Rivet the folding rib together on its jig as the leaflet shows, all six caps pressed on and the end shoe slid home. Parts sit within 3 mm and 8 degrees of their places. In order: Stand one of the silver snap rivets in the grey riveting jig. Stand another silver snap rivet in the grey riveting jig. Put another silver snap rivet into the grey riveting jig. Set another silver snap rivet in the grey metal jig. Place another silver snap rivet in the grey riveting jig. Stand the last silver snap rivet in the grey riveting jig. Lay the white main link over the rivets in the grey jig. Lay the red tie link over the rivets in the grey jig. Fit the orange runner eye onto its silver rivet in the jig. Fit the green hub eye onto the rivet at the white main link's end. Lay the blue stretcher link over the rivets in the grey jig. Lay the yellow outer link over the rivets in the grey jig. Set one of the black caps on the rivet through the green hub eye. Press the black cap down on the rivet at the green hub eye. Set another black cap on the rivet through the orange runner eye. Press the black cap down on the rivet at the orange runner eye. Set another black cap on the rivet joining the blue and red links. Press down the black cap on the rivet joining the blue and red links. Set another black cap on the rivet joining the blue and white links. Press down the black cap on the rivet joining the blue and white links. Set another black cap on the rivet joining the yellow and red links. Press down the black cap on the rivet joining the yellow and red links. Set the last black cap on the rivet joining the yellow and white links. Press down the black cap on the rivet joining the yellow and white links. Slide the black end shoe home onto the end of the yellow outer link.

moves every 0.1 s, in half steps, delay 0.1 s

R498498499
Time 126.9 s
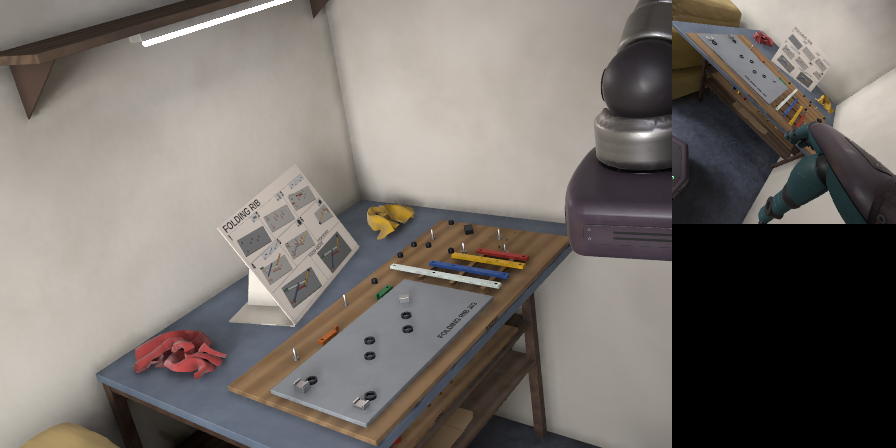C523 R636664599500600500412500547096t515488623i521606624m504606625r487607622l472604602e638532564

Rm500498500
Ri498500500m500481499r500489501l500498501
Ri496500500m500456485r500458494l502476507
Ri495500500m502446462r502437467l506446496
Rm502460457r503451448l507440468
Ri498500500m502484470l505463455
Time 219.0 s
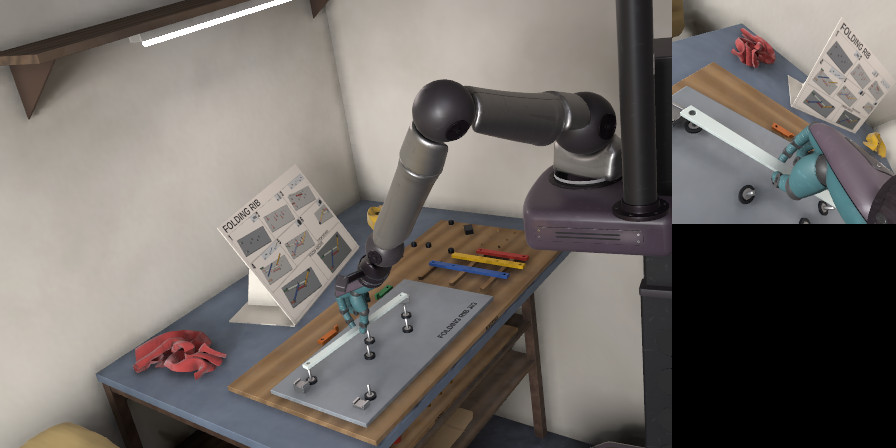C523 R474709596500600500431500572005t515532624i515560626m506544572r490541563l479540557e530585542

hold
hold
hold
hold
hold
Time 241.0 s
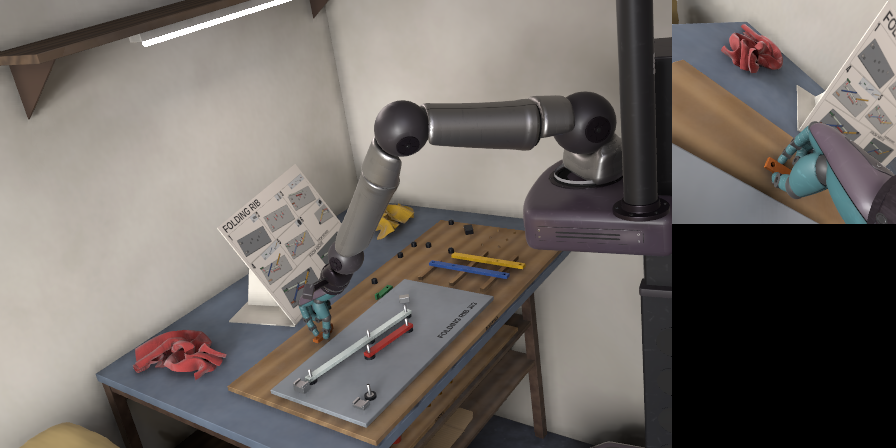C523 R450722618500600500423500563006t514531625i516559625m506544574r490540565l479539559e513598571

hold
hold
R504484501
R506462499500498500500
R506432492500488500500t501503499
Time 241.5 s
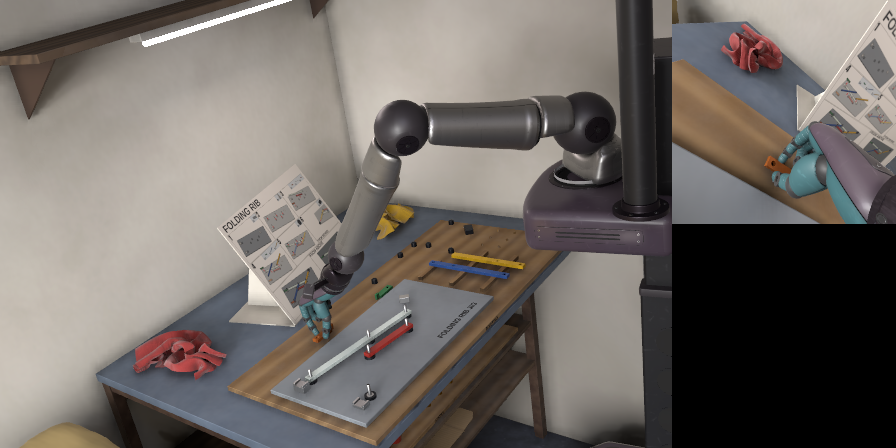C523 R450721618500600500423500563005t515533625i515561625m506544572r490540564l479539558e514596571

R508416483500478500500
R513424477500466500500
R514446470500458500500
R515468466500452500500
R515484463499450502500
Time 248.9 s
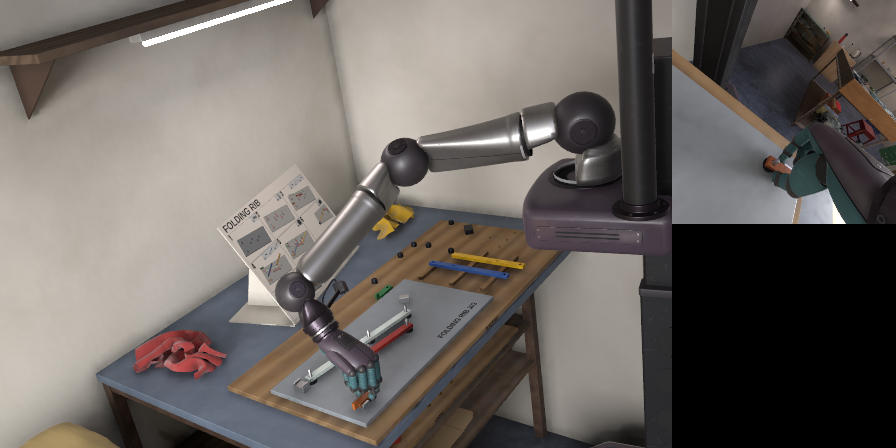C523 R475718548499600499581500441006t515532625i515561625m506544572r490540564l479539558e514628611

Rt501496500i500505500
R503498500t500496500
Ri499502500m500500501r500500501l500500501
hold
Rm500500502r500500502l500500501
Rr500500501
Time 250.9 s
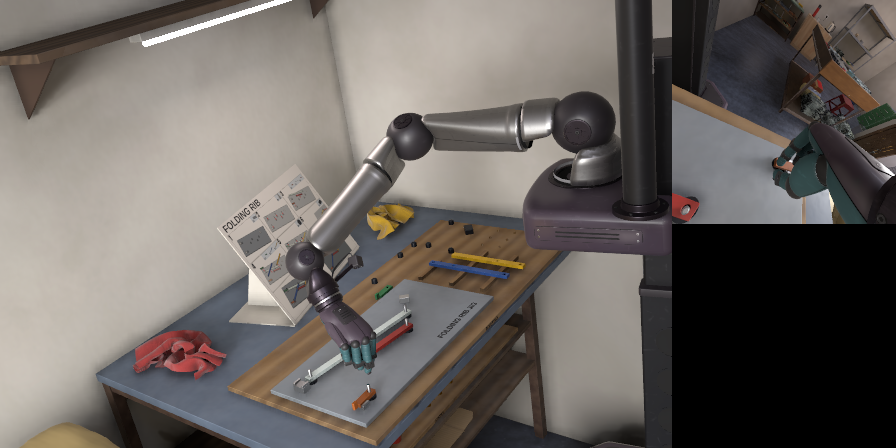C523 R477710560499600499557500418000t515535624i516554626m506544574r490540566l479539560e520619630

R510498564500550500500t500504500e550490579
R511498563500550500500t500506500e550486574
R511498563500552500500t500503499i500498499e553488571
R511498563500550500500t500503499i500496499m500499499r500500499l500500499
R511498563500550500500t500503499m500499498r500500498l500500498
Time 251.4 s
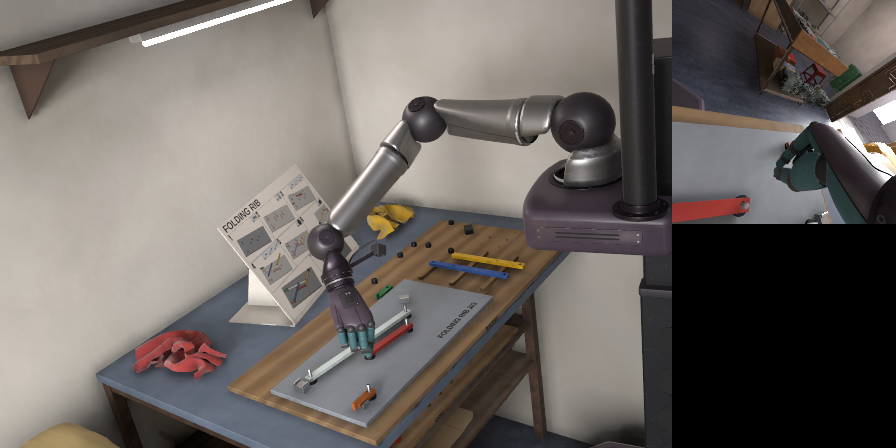C523 R478709573499600500524500403000t515539625i517551625m506544574r490540566l479539560e531616646

R510500564500550500500m500500497
R511500563500550500500r500501498l500501498
R511498563500552500500
R511498563500552500500
R511498563500550500500
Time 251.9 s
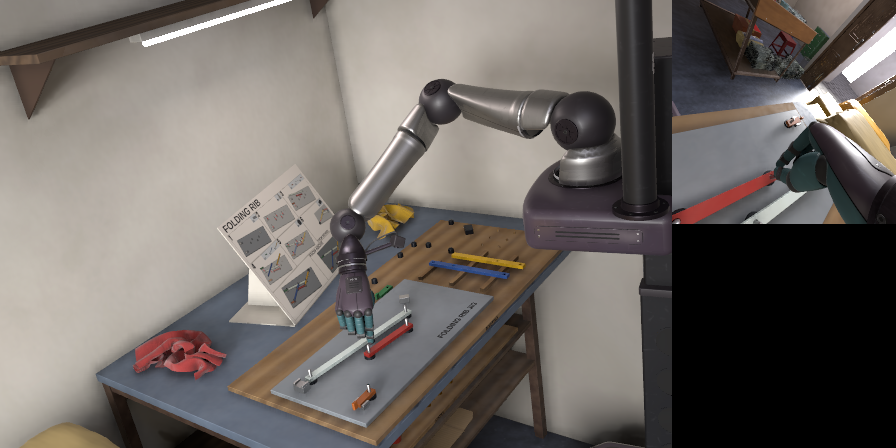C523 R480710586499600500487500401000t515539625i517551625m506544571r490541563l479540557e542610656

R511500563500550500500
R509500562500550500500
R511500563500550500500
R509498562500550500500
R511498563500550500500
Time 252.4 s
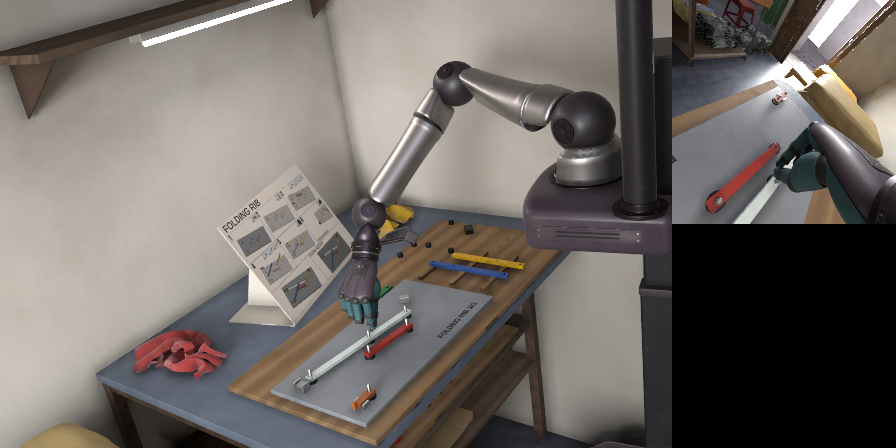C523 R482710599500600500453500412000t515539625i517551625m506544571r490541563l479540557e550603662

R509498562500550500500
R510498564500552500500
R508498563500552500500
R511500563500552500500
R509500562500550500500
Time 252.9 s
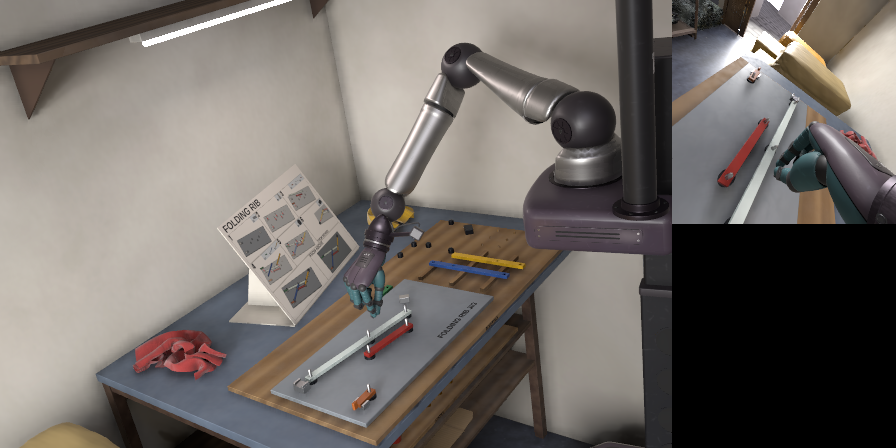C523 R483710612500600500424500435000t515539625i517551625m506544571r490541563l479540557e555594662

R511500563502550501500
R509498562502550501500
R509498562500550500500
R509498562500550500500
R511500563500550500500
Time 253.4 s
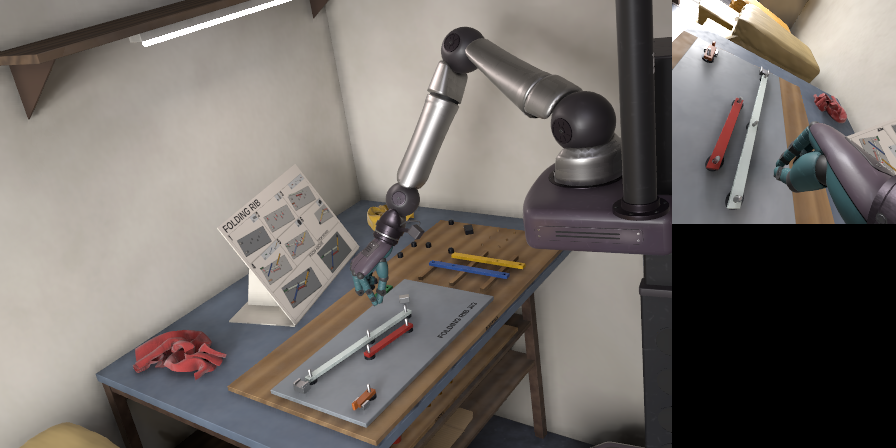C523 R485710625500600500406500466000t515539625i517551625m506544571r490541563l479540557e556586659

R511498563500550500500
R509500562500550500500
R509498562500550500500
R509500562503552500500
R509498562503552500500
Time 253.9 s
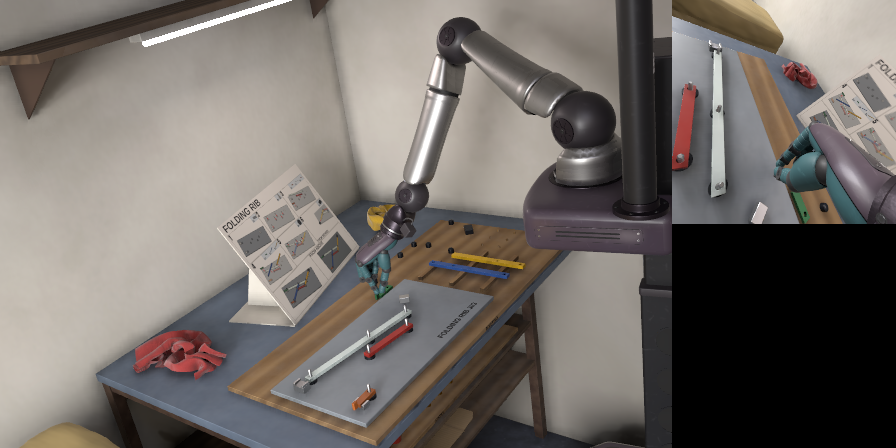C523 R487710638500600499400500502000t515539625i517551625m506544571r490541563l479540557e553580655

R509498562503552500500
R511498563500550500500
R511500563500550500500
R509502562500548500500
R507504558500546500500
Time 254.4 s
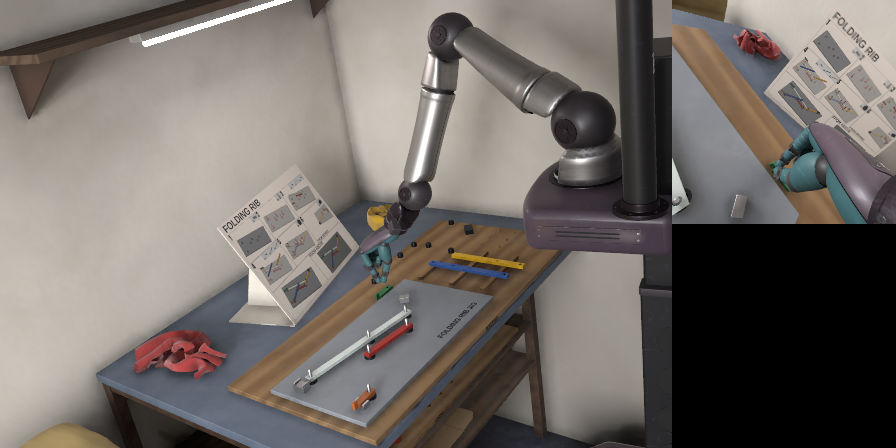C523 R489710651500600499407500537000t515539625i517551625m506544571r490541563l479540557e548576649

R508510550501542498500
R507516542501536498500
R506522528503524500500
R503526518502516501500
R504520508
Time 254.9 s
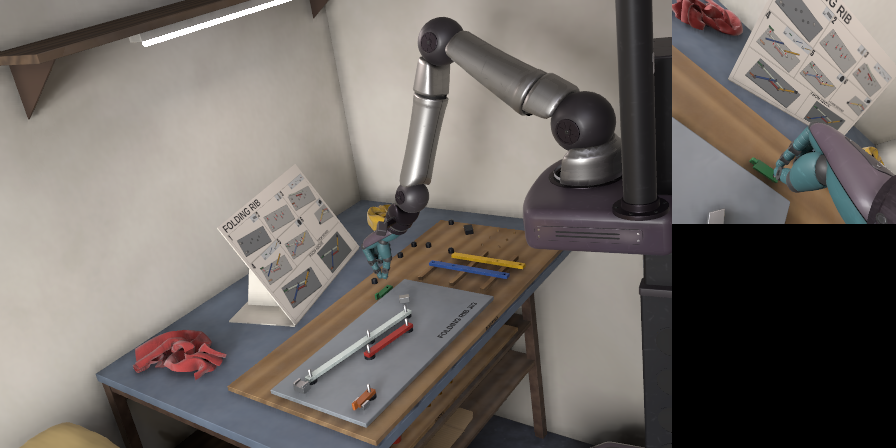C523 R489714659500600500419500558000t515539625i517551625m506544571r490541563l479540557e542578646

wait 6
R501500498
hold
hold
R501498498
hold
hold
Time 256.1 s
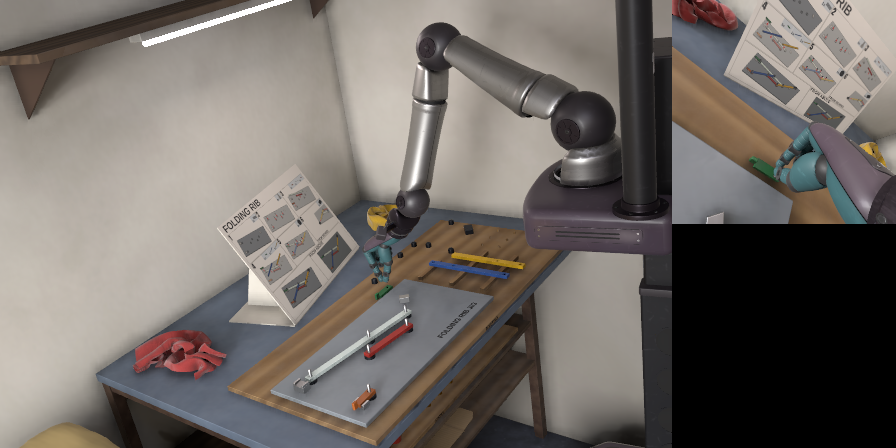C523 R489715660500600500419500559000t515539625i517551625m506544571r490541563l479540557e542580646

R496514492
R493526487
R493532487
R498526493
R501518496e497520507
R501510498500500500500e499514507
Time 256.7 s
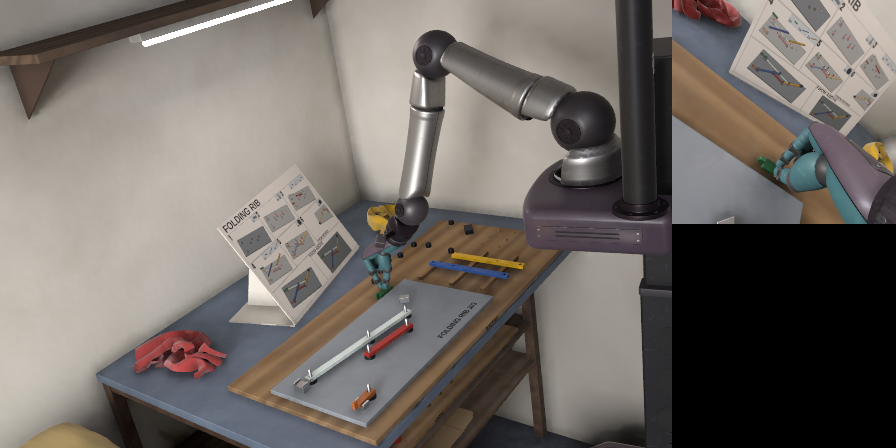C523 R488720658500600500419500559000t515539625i517551625m506544571r490541563l479540557e539585646

Ri501496499
hold
R499502504
R495502506
R491502511
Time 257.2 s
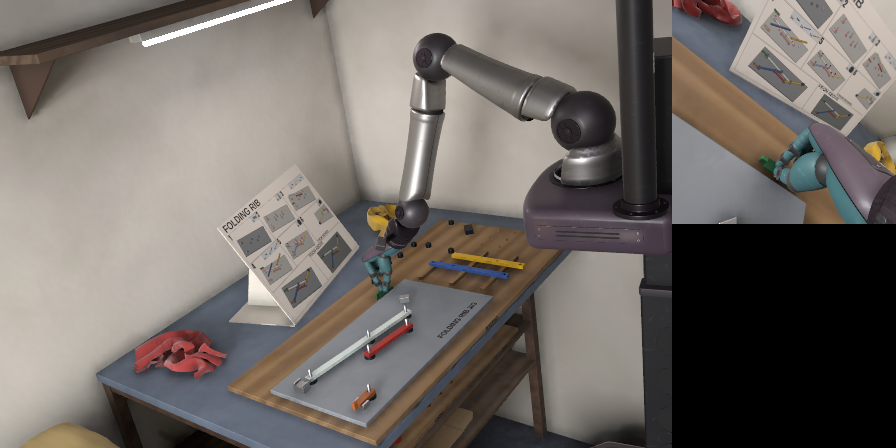C523 R488721658500600500419500559000t515539625i517550625m506544571r490541563l479540557e539585647

R490502512
R490502512
R491502511
R494502508
hold
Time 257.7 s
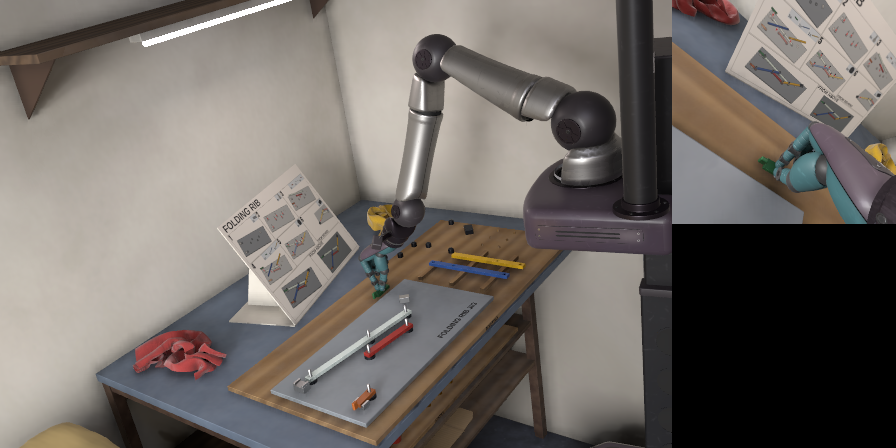C523 R486721661500600500419500559000t515538625i517550625m506544571r490541563l479540557e539586646

R500496503
R503490503i500497499
R506478505t500500499i499501500l500499501
R509470508t500494500i498510501m500500502r500500502l500500501
R509468508t500490500i498515501m500500503l500500502
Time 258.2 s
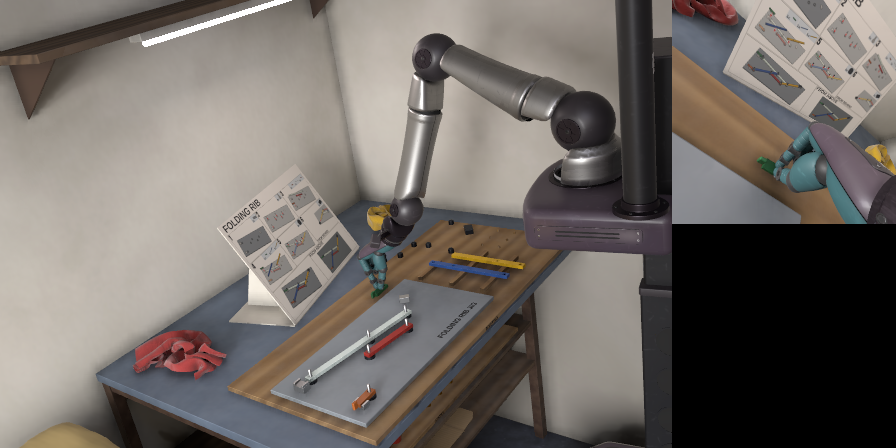C523 R486719661500600500419500559000t515538625i517550625m506544571r490541563l478539557e540584646

R508474506i498516501r500500502
R505484504i499511499
Ri500504499r500499501l501499501
hold
hold
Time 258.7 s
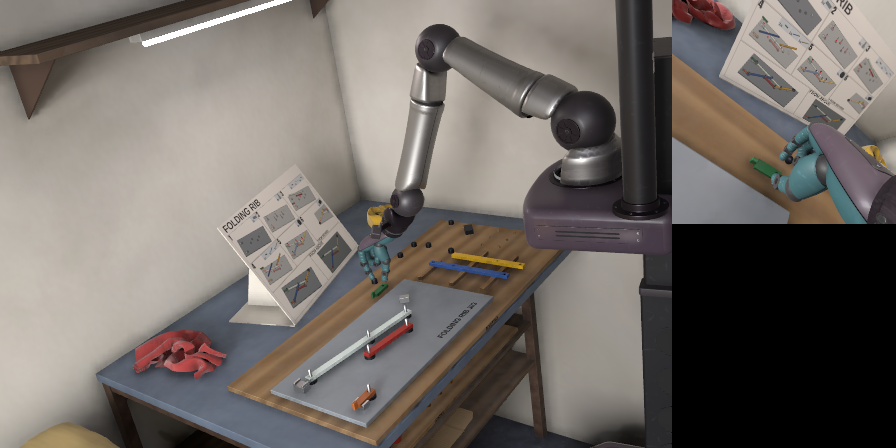C523 R487715663500600500419500559012t515528625i515566626m506544574r490540566l479539560e541581646

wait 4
R503510500500498500500
R504524498500496500500
R504534498
R501536498
R501528498
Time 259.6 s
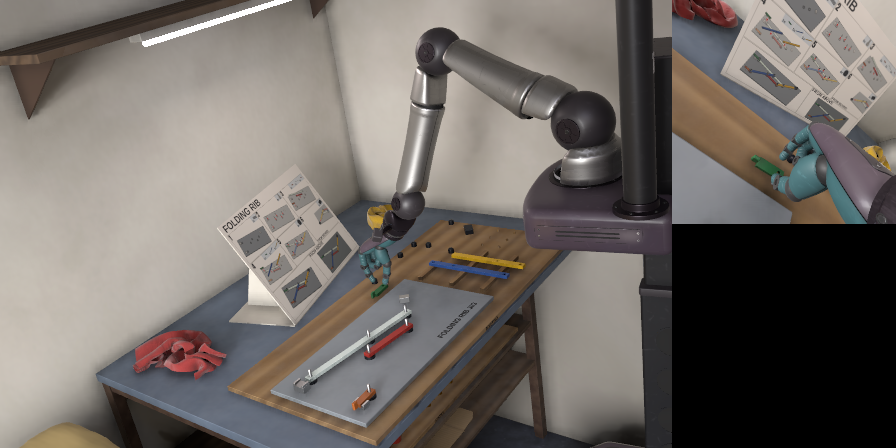C523 R487719663500600500418500558012t515528625i515566626m506544574r490540566l479539560e541585648

R501520498
hold
hold
hold
Rt500507500i500495500
R501502498
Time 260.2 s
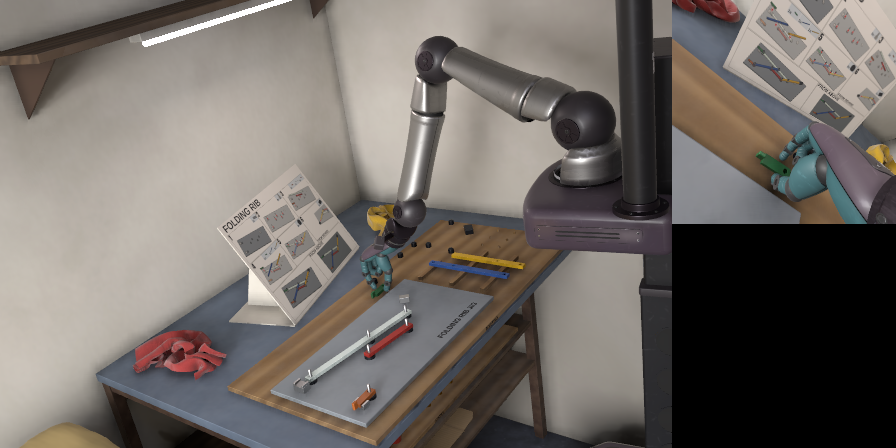C523 R487722662500600500418500558012t515528625i515565626m506544574r490540566l479539560e540587649

Rt500507500i500494500
Rt501507499i501494500
Rt501504499i501497499
Rm500500499r500500499l500500499
Ri500498499
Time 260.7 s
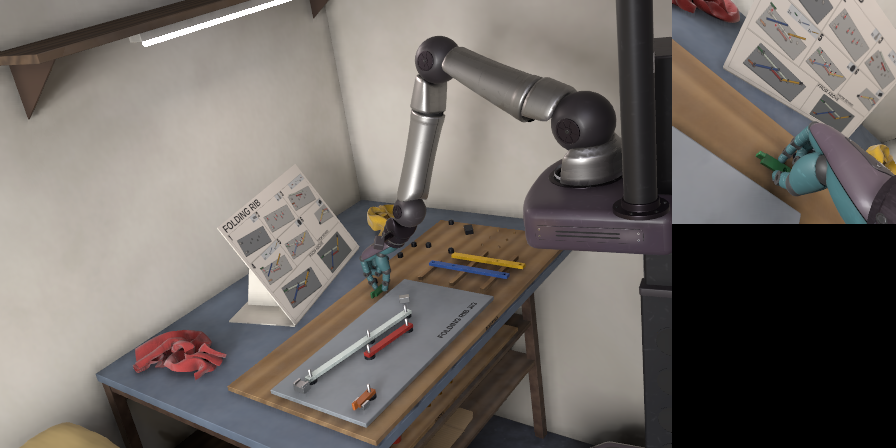C523 R487722663500600500418500558004t515533625i516561626m506544574r490540566l479539560e540587648

Rm500500498r500501498l500501498
hold
hold
R503484497
R501464493
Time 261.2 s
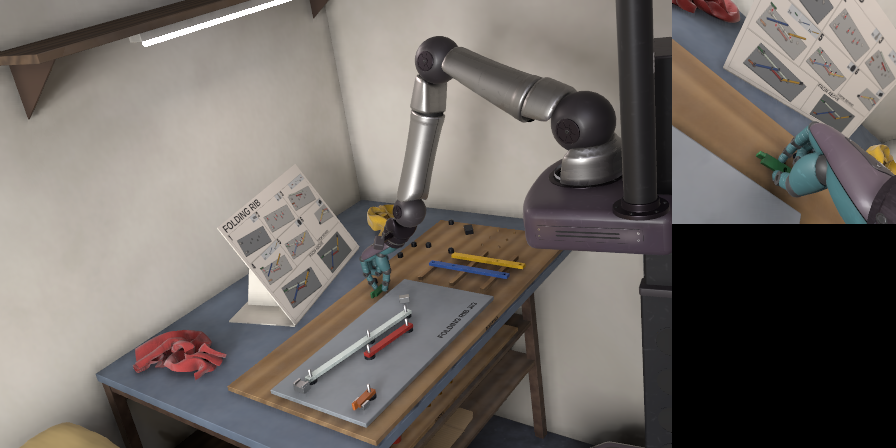C523 R487722662500600500418500558005t515533625i515561626m506544572r490541564l479540558e540587648

R490440477
R481426456
R468432425
R458444402
R451462386500502500500e446464392
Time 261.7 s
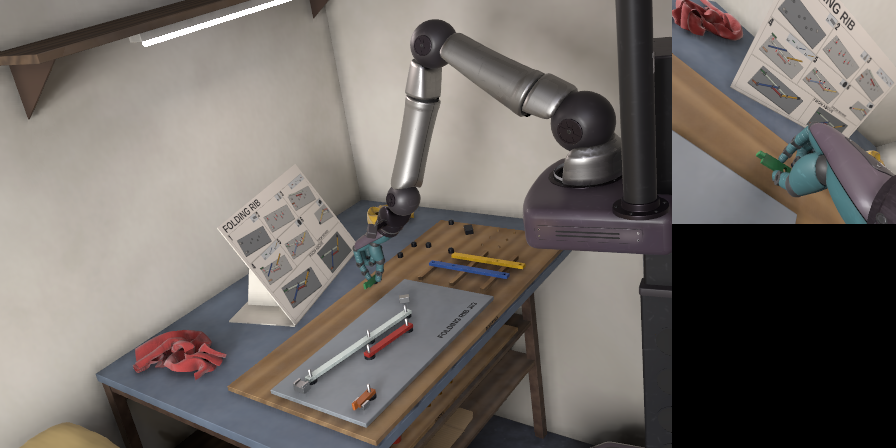C523 R482710652500600500418500558005t515533625i515561626m506544572r490541564l479540558e536575637

R449476379e443478387
R447486378e445490383
R447494375501502498500e448498380
R447496375e453502377
R447498375
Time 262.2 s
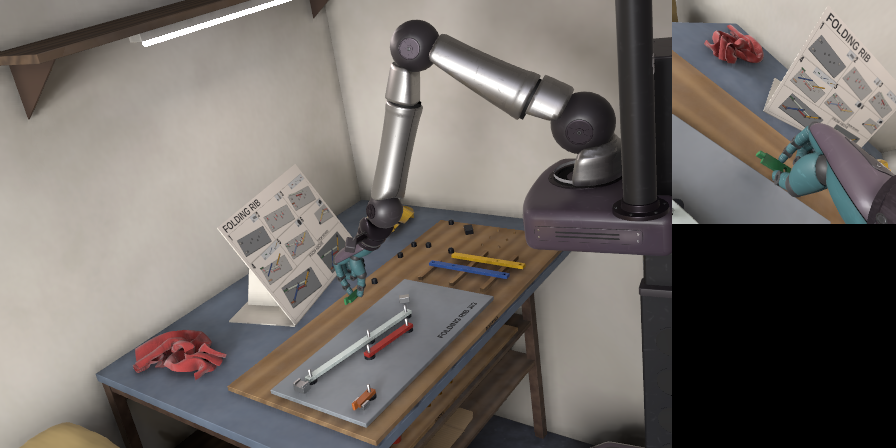C523 R471707627500600500419500559005t515533625i515561626m506544572r490541564l479540558e526572613

R447498375500502500500
R447500375
R447498375500502500500e480518394
R449498376500502500500
R449498376
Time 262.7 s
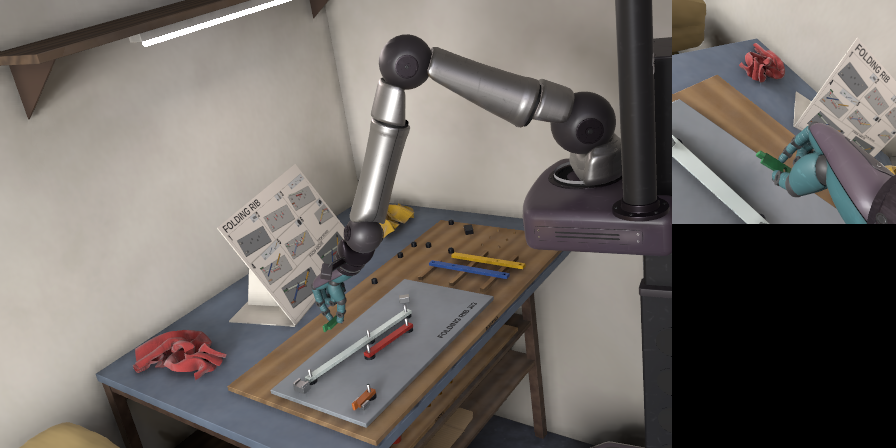C523 R459707601500600500420500560005t515533625i515561626m506544572r490541564l479540558e520575590

R449500376500502500500
R449502382
R453504390500502500500
R461506405
R469508421499502502500
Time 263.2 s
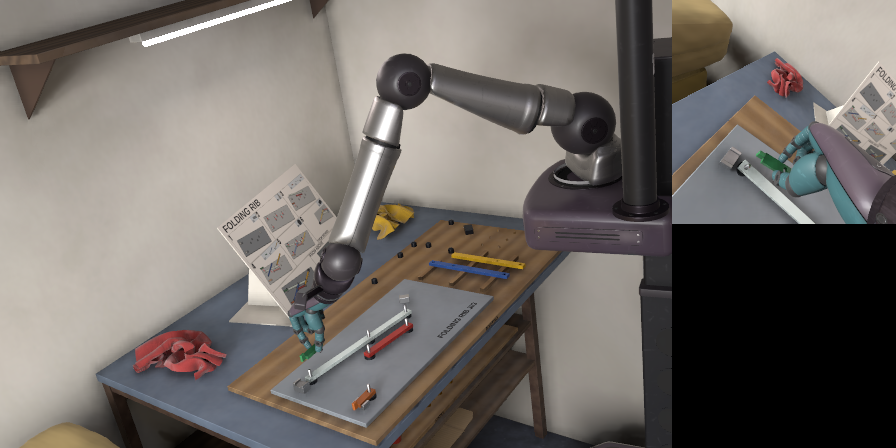C523 R449707577501600500421500561005t515533625i515561626m506544572r490541564l479540558e517581580

R478514444
R486518466
R494514482
hold
hold
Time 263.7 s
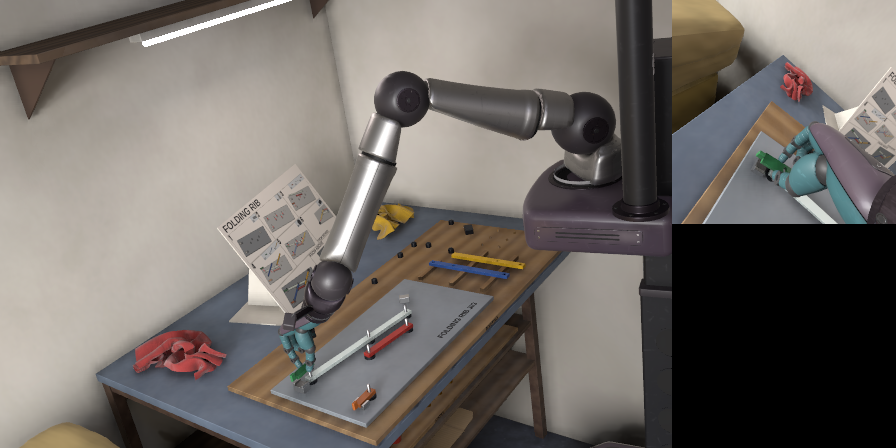C523 R445710569500600500421500561005t515533625i515561626m506544572r490541564l479540558e516587577

hold
hold
hold
R503496503
hold
R503496503
R503498503
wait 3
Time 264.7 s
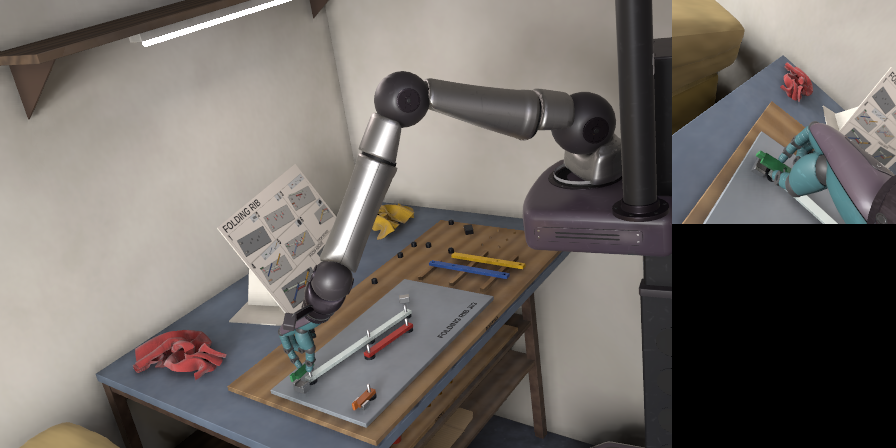C523 R445710569500600500421500561005t515533625i515561626m506544572r490541564l479540558e516587577

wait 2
R502498501499504502500
R502500501496506502500
R502504501
R504506501
R504508501
R504510501
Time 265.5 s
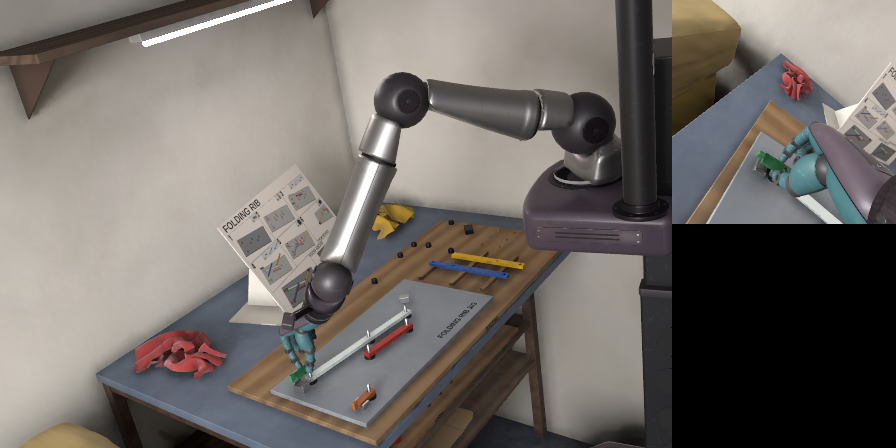C523 R445711569499600498423501563005t515533625i515561626m506544572r490541564l479540558e516587577

R503512500
R502514501
R502514501
R502512501
R503508500
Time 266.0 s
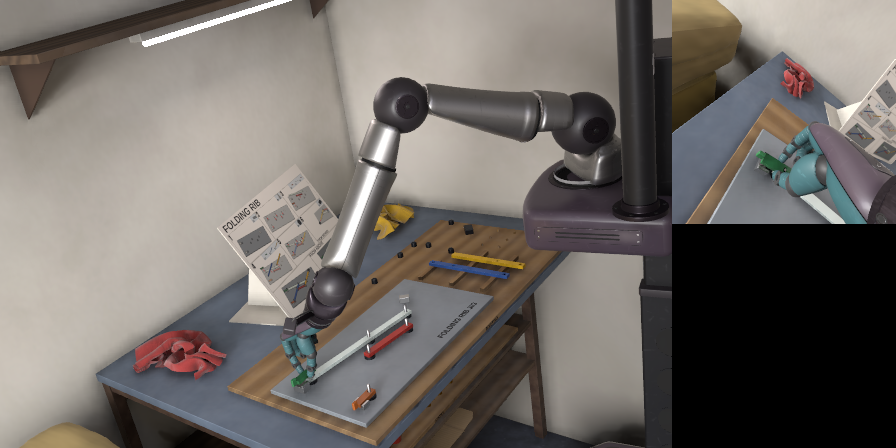C523 R445714569500600498423501563005t515533625i515561626m506544572r490541564l479540558e515590576

R503506500t499503499
Rt500501500i500499500
Rt500499500i500501500
Rt501496500i500503500
Rt500495500i499505500
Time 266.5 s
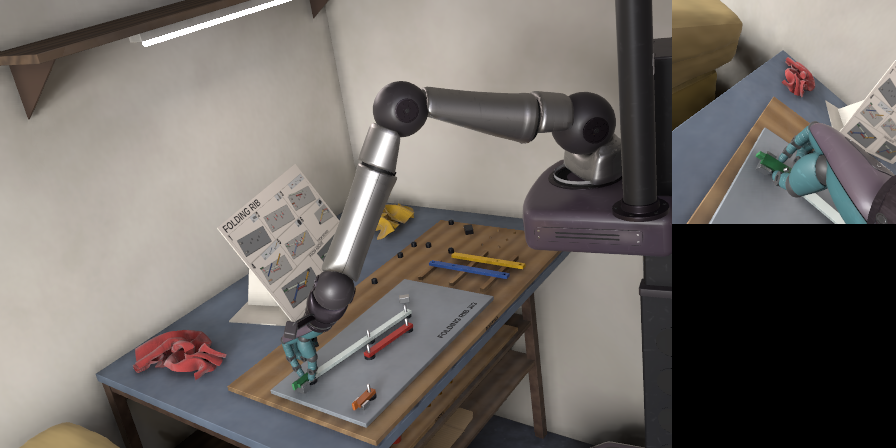C523 R445715569499600498423501563006t515532625i515562626m506544572r490541564l479540558e515591576

Rt500494500i499505500m500500501r500500501l500500501
Rt500497499i500502499
Rm500500501r500500502
Rt500501500m500499501l500499501
hold
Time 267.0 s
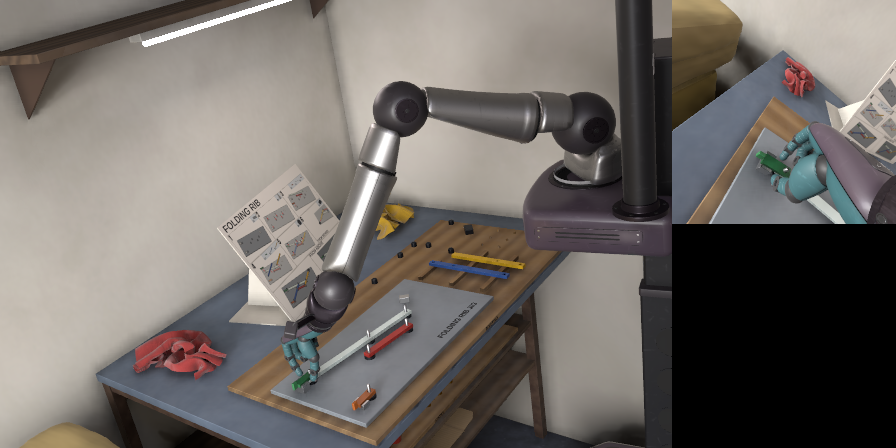C523 R445716569499600498423501563013t515527625i515566625m507544574r490541566l478539559e515591576

hold
hold
R506480505500498500500t500501499i500501500
R513466513500494500500i500499500
R534460535502484501500r500499500
R559470558502474501500
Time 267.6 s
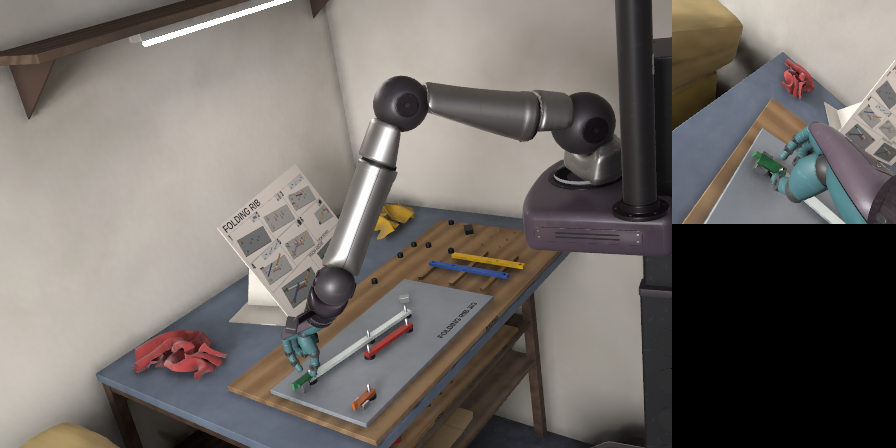C523 R447712571499600498421500561011t515529624i515565625m507543574r490541566l478539559e516586577

R579482577502464501500
R590492586500460500500e519446556
R598496592500458497500e516458611
R603498596500456497500
R604498597498454499500
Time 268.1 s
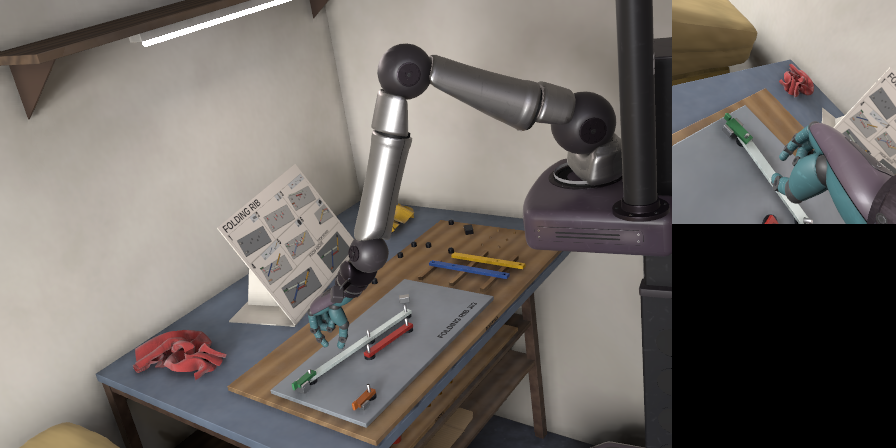C523 R464710589500600499407500537011t515529624i515565625m507543574r490540566l478539559e520575593

R604498594498452499500
R604498594499450502500
R603498596499450502500
R603498599499450502500e603512691
R603498599499452502500e626518687
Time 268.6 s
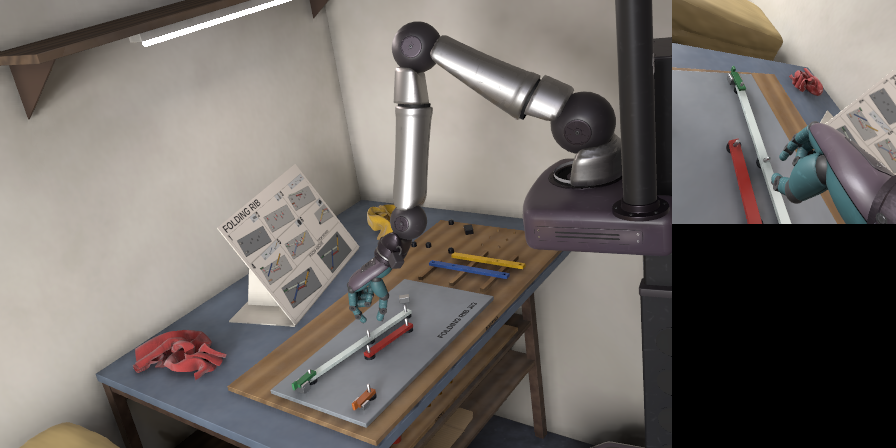C523 R486710608500600499400500504011t515529624i515565625m507543574r490540566l478539559e533574630

R604498600500452500500
R603498601500452500500
R601500597500452500500
R595500595499454502500
R594502594502456501500
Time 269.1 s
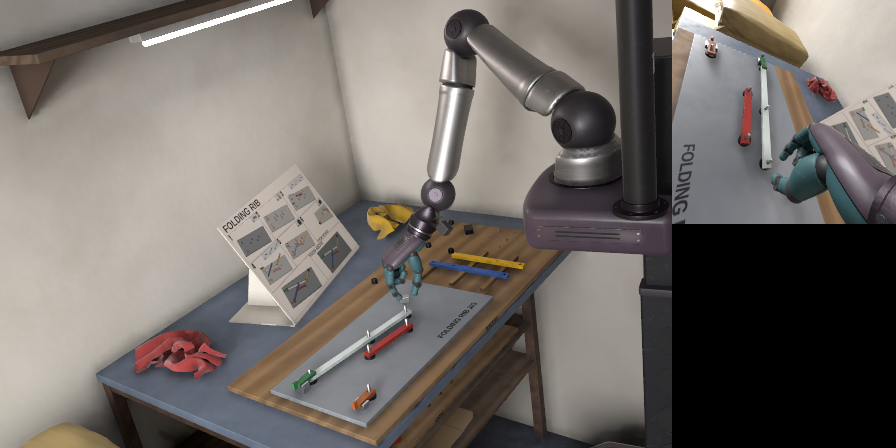C523 R506709628501600499405501470011t515529624i515565625m507543574r490540566l478539559e567580663

R593500598502456501500e768624588
R596500601502456501500e758636550
R598498602500454503500
R600498599499454502500
R598500595500454500500
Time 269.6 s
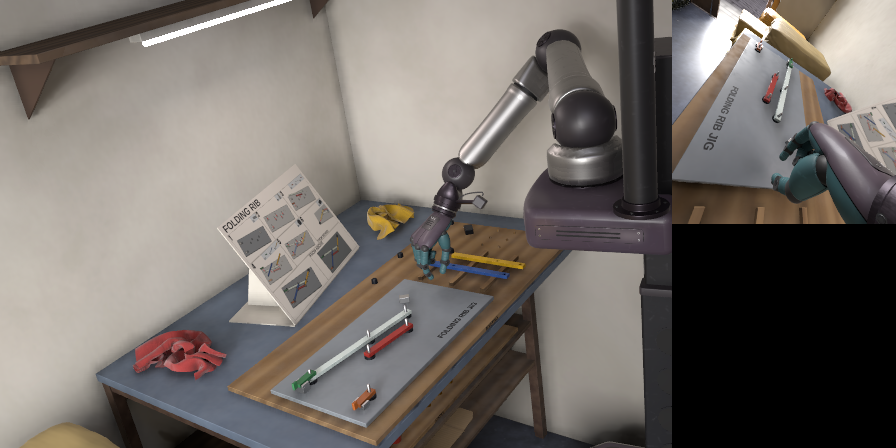C523 R526710649500600500419500441011t515529624i515565625m507543574r490540566l478539559e617605673

R592504587500458500500
R579510574500464500500
R563514559498470499500
R543520540498480499500
R525520523498488499500
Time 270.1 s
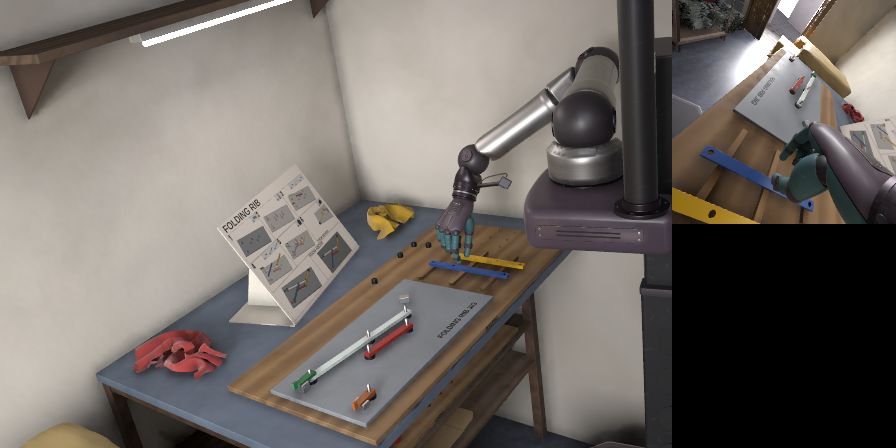C523 R542712664499600500436499423011t515529624i515565625m507543574r490540566l478539559e630614670

hold
R504508501501498498500
hold
hold
hold
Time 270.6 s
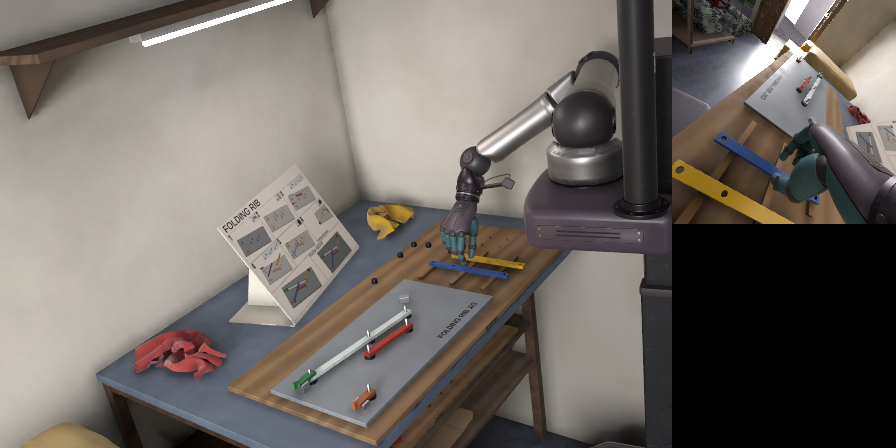C523 R543714665500600500438500422011t515529624i515565625m507543574r490540566l478539559e629616670

hold
hold
R498498496
hold
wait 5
R501512498
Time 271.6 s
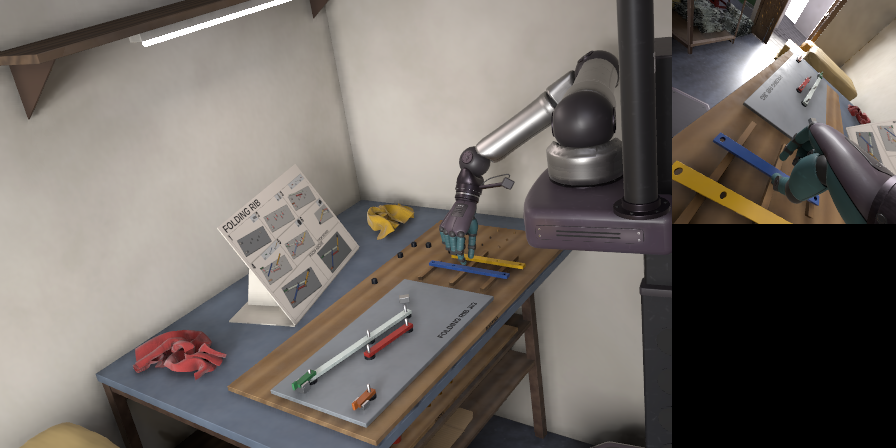C523 R543714665500600500438500422011t515529624i515565625m507543574r490540566l478539559e629615670

R501522498
R501532498e497528500
R501532498e497528500
R500526497e497524500
R501518498
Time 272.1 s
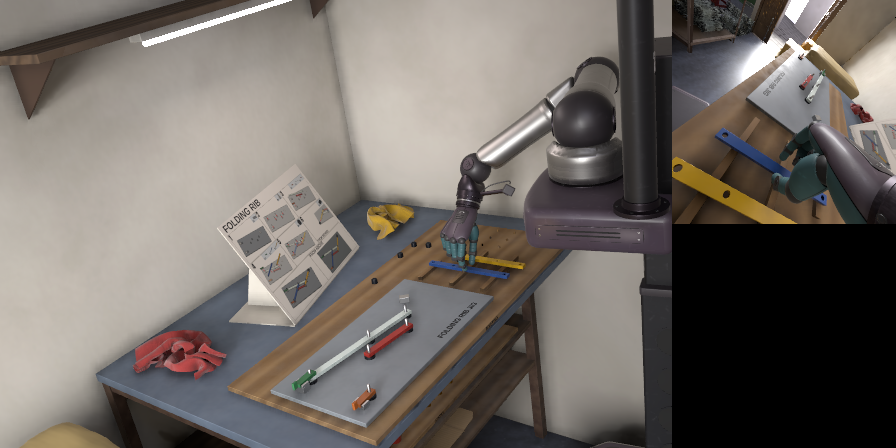C523 R543719665500600500438500422011t515529624i515565625m507543574r490540566l478539559e628620670

hold
R501504498
hold
Rt500503500i500497500
R500500497
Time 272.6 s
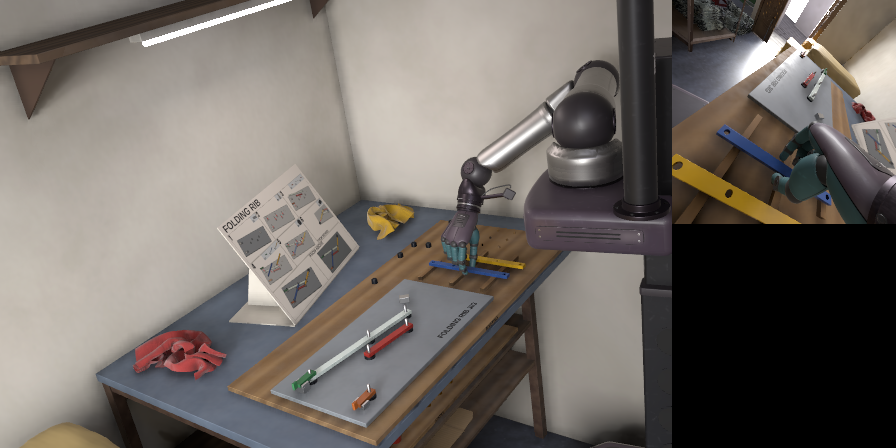C523 R543721665500600500438500422010t515529624i515564625m507543574r490540566l478539559e628621670

Rt500503500i500497500
Rt500503500i500497500
Ri500497500
Rt500498500i500496500
Rt500501500i500498500
Rt500504499i500497499m500500498r500501498l501501498
